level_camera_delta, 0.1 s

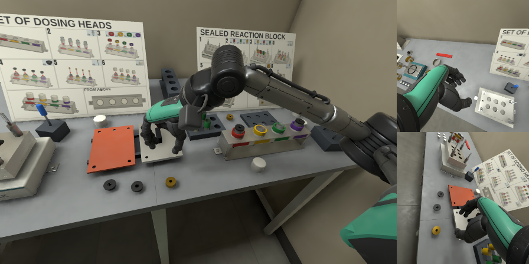R -49 293 271, 0 100 0, -94 0 33, 38, tips 15 20 124, 24 73 125, 6 74 125, -10 40 66, -21 39 59. L -565 54 212, 35 93 11, 80 -23 -55, 44, tips 15 -17 124, 21 -76 125, 4 -76 125, -12 -76 122, -28 -78 110. Base. Head -26 30. Camera 391, 7 67 74, 99 -10 0

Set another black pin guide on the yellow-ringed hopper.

R451511477500486501501t500500500i500500500m500500500r500500500l500500500 L500501500500500500499t500501500m500500500r500500500l500500500 B500500500
